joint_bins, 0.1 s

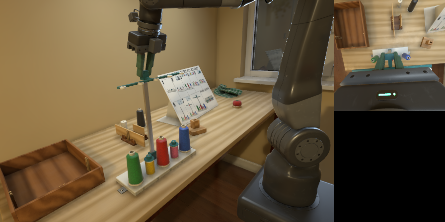R joints -43 9 78 -14 79 44, 458 210 339, 34 -1 -94, -1 -100 1, 24. Torso joints 330. Base. Camera -32 606 419, 67 -66 -33, -72 -69 -7

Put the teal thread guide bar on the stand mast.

128 128 129 128 127 129 0 128 128 128 128
